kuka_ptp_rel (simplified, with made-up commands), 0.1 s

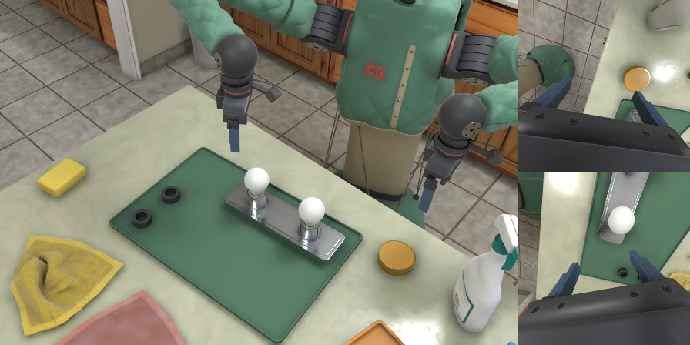R joints 138 47 -122 107 -59 86 126, 702 -248 202, 1 0 -100, 97 25 1, 90. L joints 138 46 -124 116 -60 80 -47, 656 208 154, 0 0 -100, 97 -25 0, 110. Torso joints 499. Camera 1536 153 1004, -65 -27 -71, -39 92 0

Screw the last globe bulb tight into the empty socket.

R: PTP_REL {A1 0.17, A2 0.27, A3 0.02, A4 0.12, A5 0.01, A6 0.22, A7 -0.08}
